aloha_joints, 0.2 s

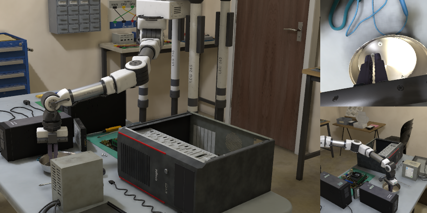R joints -36 76 95 61 102 78 100, 883 52 32, 4 2 -100, -79 61 -2, 6. Torso joints 676. Base. Camera 1935 1401 731, -75 -60 -28, -63 78 1
[-0.621, 1.333, 1.657, 1.062, 1.775, 1.359, 1.754, 0.06, 0.676, 0.000, 0.000, 0.000]

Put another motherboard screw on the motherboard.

[-0.688, 1.357, 1.646, 1.179, 1.788, 1.386, 1.707, 0.05, 0.675, 0.000, 0.000, 0.000]
